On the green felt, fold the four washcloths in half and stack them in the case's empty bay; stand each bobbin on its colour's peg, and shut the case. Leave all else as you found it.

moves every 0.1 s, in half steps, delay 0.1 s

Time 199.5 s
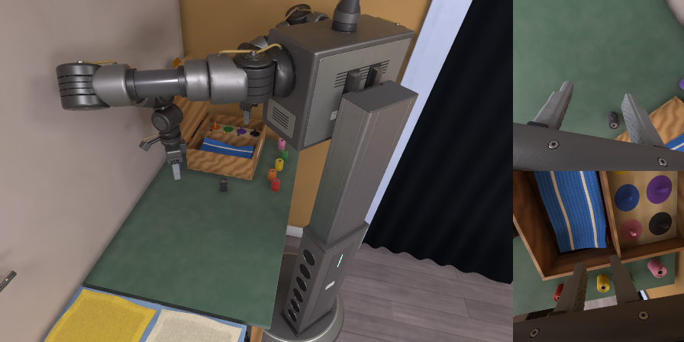C541 R497692551500600502520498598029e543592573 L436689456500600500463500593060e406591411

hold
hold
hold
hold
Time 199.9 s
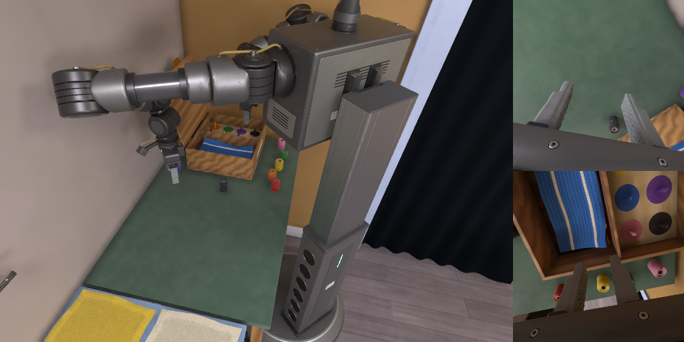C541 R497692551500600502520498598029e543592573 L436689454500600500461500592060e407591409

hold
B500500501
B500500509
B500500525
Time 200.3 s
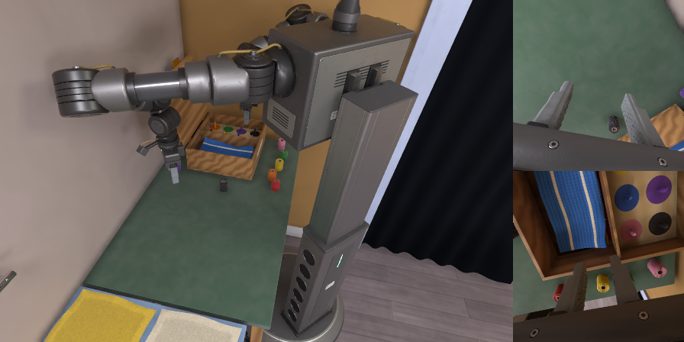C541 R497692551500600502520498598029e543592573 L436689454500600500461500592060e407591408

B500500543
R497500495 L499500496 B500500558
B500500567
L500500494 B500500571
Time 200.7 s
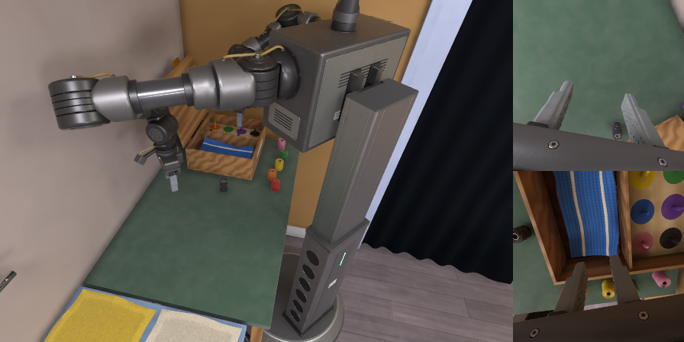C541 R484692542500600502507498600029e525592569 L437689438500600500449500586060e415591385

B500500570
B500500563
B500500552
B500500536
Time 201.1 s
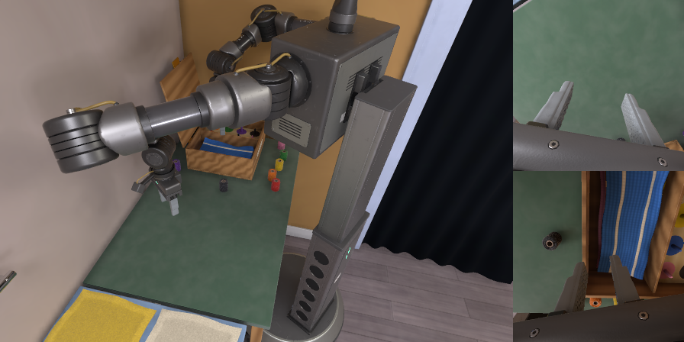C541 R469692525500600502488498599029e504592560 L442689413500600500434500575060e430591359

B500500518
R501500504 L499500504
hold
L500498506
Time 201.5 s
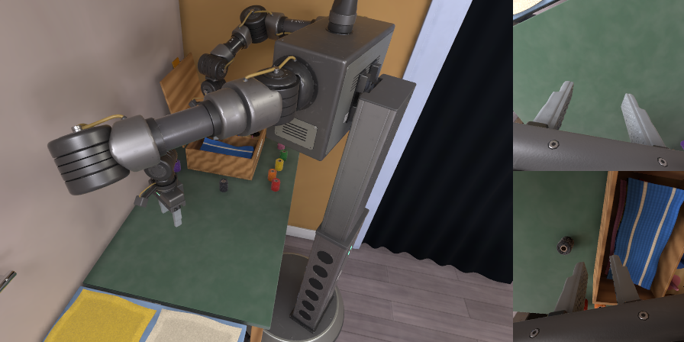C541 R465692520500600502484498599029e501592558 L444689408500600500430500572060e433591355

hold
hold
hold
R500500498
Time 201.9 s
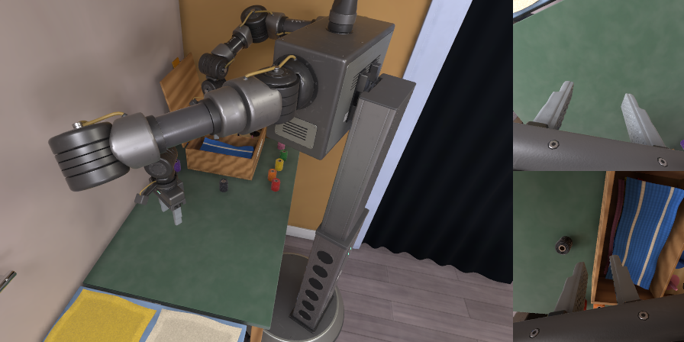C541 R465692521500600502484498599029e501592558 L444689408500600500430500572060e432591356

R498504491498498501500
R492510473492492506500
R486516447487486511500e502532499
R480520421482482516500e505550497
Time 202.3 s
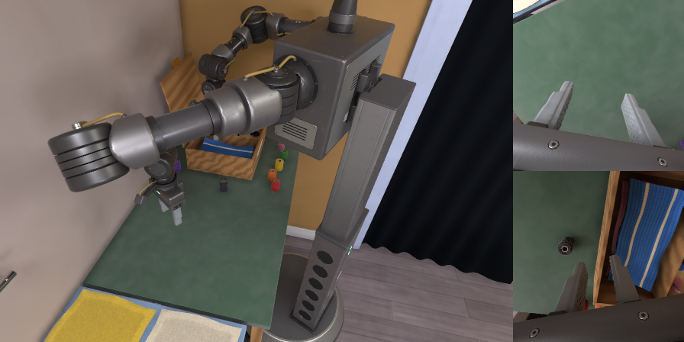C541 R464693518497600499481500598029e501595558 L444689408500600500430500572060e432591356

R475522395476478523500e509568496
R467518376472476530500e512576493
R460510362469476535500e517588490
R453496358467482541500e522598485
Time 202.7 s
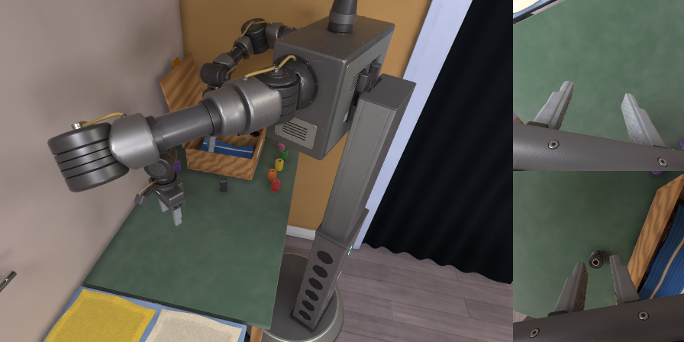C541 R460697500486598485468510594029e502604557 L443689408500600500430500572060e432591356

R447482363468488546500e531608483
R444468377471496549500e539616477
R441460399478508548500e548620471
R441458432483518545500e558622465
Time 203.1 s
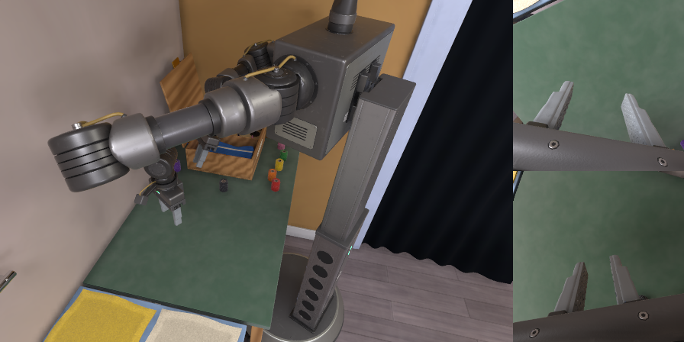C541 R449693472459583462455518587029e509629552 L443689408500600500430500572060e432591356

R446462470488530538500e567620461
R455476507495538528500e577616457
R472494538502542515500e582610450
R493516562508544502500e588602445
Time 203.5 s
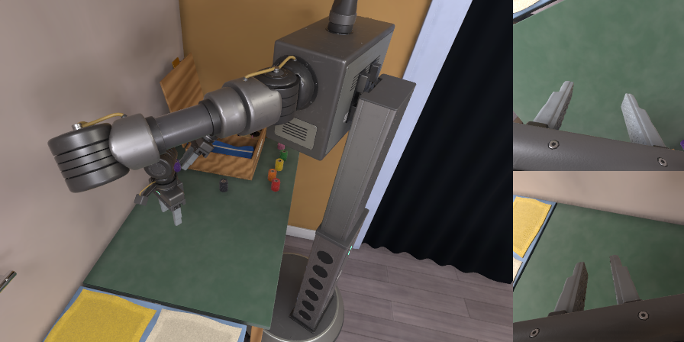C541 R439687467435569468469514594029e523651543 L444689408500600500430500572060e432591356

R517538580511544490500e592592445
R540558588514544479500e592580445
R562574590512538468500e590568446
R583582582510532461500e583556448
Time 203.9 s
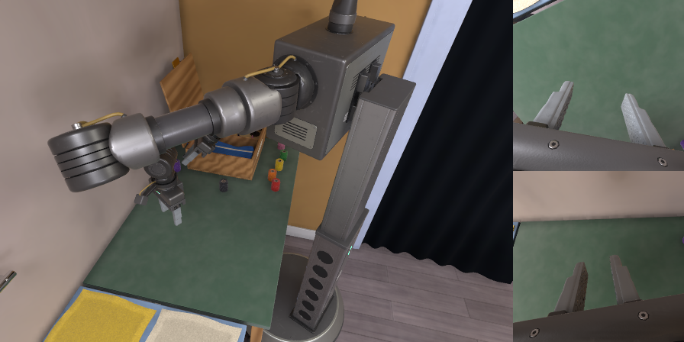C541 R443695482436576492497509600029e540667532 L444689408500600500430500572060e432591356

R593582573508528459500e578546453
R599578559506522458500e570536458
R596568544504516460500
R588558534500512465500
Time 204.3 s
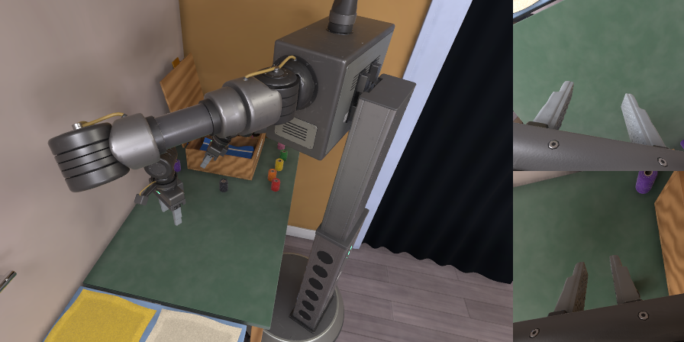C541 R460710495458591504515503599029e554675523 L444689408500600500430500572060e432591356

R571544522498510473500
R550528514499506481500
R527514507
R510504502501500496500
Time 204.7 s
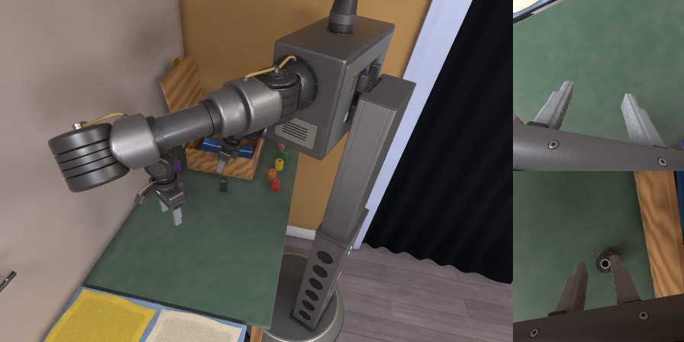C541 R473718499473596505520501598029e560677520 L444689408500600500430500572060e432591356

R502502500
hold
hold
R500510500500502500507
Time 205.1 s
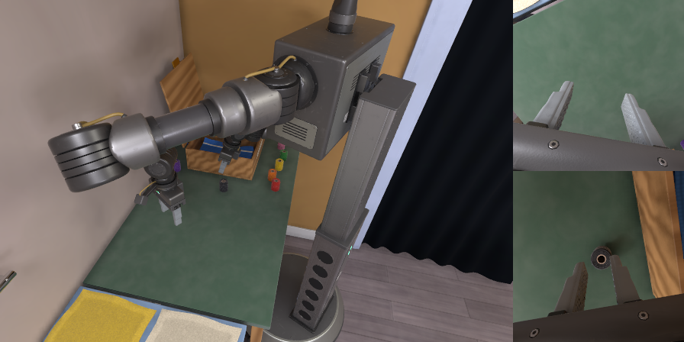C541 R473718499474597505520500598029e560677520 L443689408500600500430500572060e432591356

R502522500500502500515
R501532502
R501536502500500500522
R500538500
